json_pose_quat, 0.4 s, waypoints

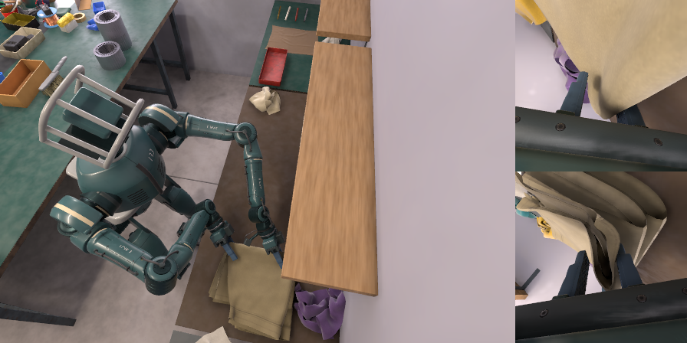R 475 -47 847, 75 -36 -56, -20 68 -70, 34. L 650 3 844, 68 -43 -60, -20 68 -71, 34. Base. Camera 681 -281 1929, -23 48 -85, 90 43 0
{"right": {"position": [0.475, -0.047, 0.847], "rotation": [0.350, -0.246, 0.847, -0.314], "gripper": 0.034}, "left": {"position": [0.650, 0.003, 0.844], "rotation": [0.303, -0.232, 0.864, -0.328], "gripper": 0.034}, "base": [0.000, 0.000, 0.000]}

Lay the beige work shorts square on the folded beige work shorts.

{"right": {"position": [0.433, 0.026, 0.890], "rotation": [0.350, -0.246, 0.847, -0.315]}, "left": {"position": [0.608, 0.076, 0.888], "rotation": [0.304, -0.232, 0.864, -0.328]}}
